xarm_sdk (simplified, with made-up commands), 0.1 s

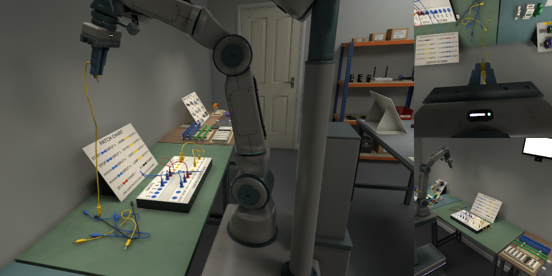R 498 64 605, 38 2 -92, -6 100 0, 11. Base. Camera -12 678 639, 28 -90 -32, -96 -28 -5
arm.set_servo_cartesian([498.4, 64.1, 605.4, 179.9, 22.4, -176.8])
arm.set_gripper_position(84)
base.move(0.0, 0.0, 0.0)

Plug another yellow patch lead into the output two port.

arm.set_servo_cartesian([498.4, 64.1, 605.5, 179.9, 22.4, -176.8])
arm.set_gripper_position(0)
